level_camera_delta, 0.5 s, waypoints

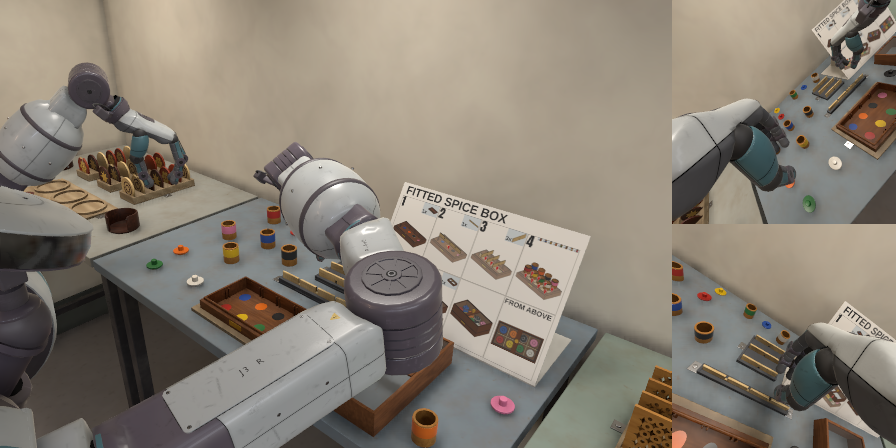R -16 563 1051, 0 100 0, 68 0 73, 20, tips 21 38 153, 34 78 155, 9 78 155. L -410 445 1186, 0 100 0, -86 0 -51, 36, tips 21 -30 153, 30 -86 155, 6 -86 154. Base. Camera 1511, 0 43 90, 100 -1 0

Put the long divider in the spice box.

R498587508501497500501t500499500i500500500m500500500 L500500500t500500500i500500500m500500500 B500500500
